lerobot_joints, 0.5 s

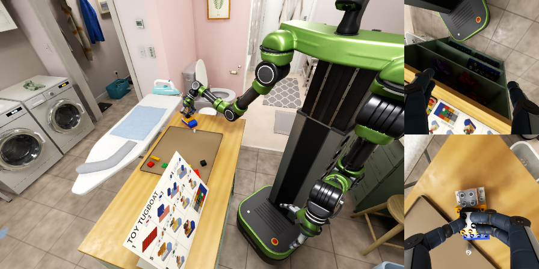R joints 79 27 80 46 -92 106, 284 -764 73, 13 -7 -99, -99 -3 -13, 10, tips 0 -18 129, 12 6 124, -12 13 128. L joints 6 -16 142 -9 -101 -128, 359 213 104, 4 -40 -92, 56 77 -31, 126, tips 0 75 145, 12 -74 147, -12 -74 147. Torso joints 642. Base. Camera 787 325 880, -37 -66 -65, -84 54 -6
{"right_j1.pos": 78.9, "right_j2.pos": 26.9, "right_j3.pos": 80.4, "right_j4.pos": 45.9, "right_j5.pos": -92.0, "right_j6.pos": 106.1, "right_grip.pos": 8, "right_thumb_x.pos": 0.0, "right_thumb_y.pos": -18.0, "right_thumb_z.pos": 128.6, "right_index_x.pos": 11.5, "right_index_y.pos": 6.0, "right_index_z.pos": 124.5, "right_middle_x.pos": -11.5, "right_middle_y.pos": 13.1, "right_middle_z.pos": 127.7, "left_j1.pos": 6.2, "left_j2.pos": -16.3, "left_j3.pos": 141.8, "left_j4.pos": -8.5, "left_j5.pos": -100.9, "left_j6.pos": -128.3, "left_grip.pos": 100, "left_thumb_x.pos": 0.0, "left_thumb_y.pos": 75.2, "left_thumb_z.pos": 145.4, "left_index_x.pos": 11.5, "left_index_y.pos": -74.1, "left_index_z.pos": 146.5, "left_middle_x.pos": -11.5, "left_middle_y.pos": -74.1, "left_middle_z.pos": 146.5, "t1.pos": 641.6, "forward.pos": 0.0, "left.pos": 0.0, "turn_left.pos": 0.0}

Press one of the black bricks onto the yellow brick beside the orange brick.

{"right_j1.pos": 74.1, "right_j2.pos": 28.0, "right_j3.pos": 78.9, "right_j4.pos": 33.6, "right_j5.pos": -92.5, "right_j6.pos": 109.2, "right_grip.pos": 0, "right_thumb_x.pos": 0.0, "right_thumb_y.pos": -6.0, "right_thumb_z.pos": 122.8, "right_index_x.pos": 11.5, "right_index_y.pos": 7.1, "right_index_z.pos": 126.9, "right_middle_x.pos": -11.5, "right_middle_y.pos": 3.9, "right_middle_z.pos": 126.3, "left_j1.pos": 5.8, "left_j2.pos": -16.1, "left_j3.pos": 142.0, "left_j4.pos": -8.8, "left_j5.pos": -101.4, "left_j6.pos": -128.0, "left_grip.pos": 100, "left_thumb_x.pos": 0.0, "left_thumb_y.pos": 75.2, "left_thumb_z.pos": 145.4, "left_index_x.pos": 11.5, "left_index_y.pos": -74.1, "left_index_z.pos": 146.5, "left_middle_x.pos": -11.5, "left_middle_y.pos": -74.1, "left_middle_z.pos": 146.5, "t1.pos": 640.5, "forward.pos": 0.0, "left.pos": 0.1, "turn_left.pos": 0.0}
